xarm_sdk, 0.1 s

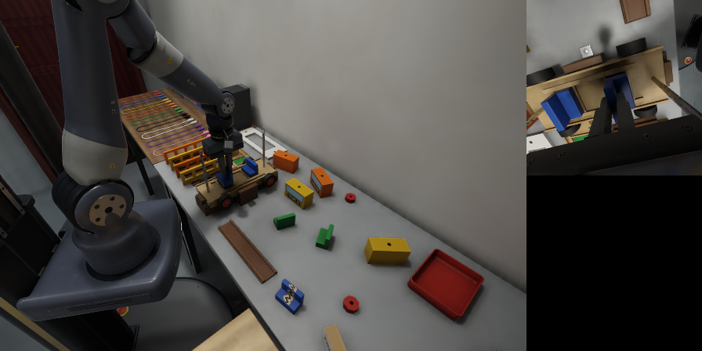R 318 232 112, 0 1 -100, -89 -46 0, 11. Base. Camera 337 -426 594, 12 78 -62, 99 -16 -2
arm.set_servo_cartesian([318.2, 231.9, 112.0, -180.0, 0.6, -62.3])
arm.set_gripper_position(83)
base.move(0.0, 0.0, 0.0)

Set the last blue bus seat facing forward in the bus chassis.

arm.set_servo_cartesian([318.9, 231.8, 107.5, -180.0, 0.6, -62.3])
arm.set_gripper_position(1)
base.move(0.1, -0.1, 0.0)
